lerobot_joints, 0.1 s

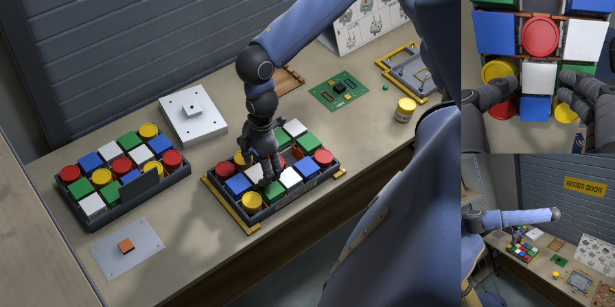R joints 82 58 -112 127 -68 -21 -2, 504 -315 96, -1 1 -100, -92 38 1, 60, tips 0 -41 176, 15 41 178, -15 41 178. Torso joints 916. Base. Camera 125 452 1268, 32 -52 -79, -85 -52 0
{"j1.pos": 81.6, "j2.pos": 58.4, "j3.pos": -112.3, "j4.pos": 127.3, "j5.pos": -68.3, "j6.pos": -20.8, "j7.pos": -1.7, "grip.pos": 39, "thumb_x.pos": 0.0, "thumb_y.pos": -41.5, "thumb_z.pos": 176.4, "index_x.pos": 15.2, "index_y.pos": 40.7, "index_z.pos": 178.1, "middle_x.pos": -15.2, "middle_y.pos": 40.6, "middle_z.pos": 178.0, "t1.pos": 916.3, "forward.pos": 0.0, "left.pos": 0.0, "turn_left.pos": 0.0}

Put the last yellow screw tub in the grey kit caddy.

{"j1.pos": 81.8, "j2.pos": 58.5, "j3.pos": -112.1, "j4.pos": 127.7, "j5.pos": -68.7, "j6.pos": -20.6, "j7.pos": -1.3, "grip.pos": 40, "thumb_x.pos": 0.0, "thumb_y.pos": -42.8, "thumb_z.pos": 176.4, "index_x.pos": 15.2, "index_y.pos": 41.6, "index_z.pos": 178.2, "middle_x.pos": -15.2, "middle_y.pos": 41.6, "middle_z.pos": 178.0, "t1.pos": 916.3, "forward.pos": 0.0, "left.pos": 0.0, "turn_left.pos": 0.0}
